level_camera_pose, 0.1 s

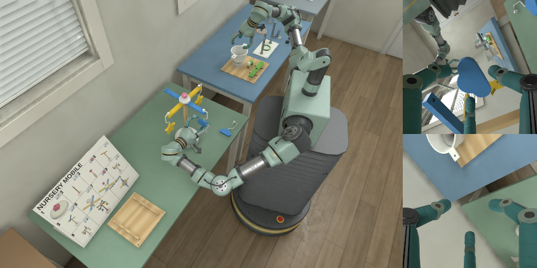R 218 905 1368, -31 91 28, -18 23 -96, 64, tips 0 -40 146, 35 20 146, -35 20 146. L 8 1061 896, 63 2 78, -3 100 -1, 63, tips 0 40 147, 34 -20 147, -34 -19 147. Base. Camera 1298, 0 79 62, 100 0 0
R554726592469591528482523404064t500500500i500500500m500500500 L502765474563502578497600499063t500500500i500500500m500500500 B500500500

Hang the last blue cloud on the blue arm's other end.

R549723590468591527494527404064 L501765473563502578497600499063
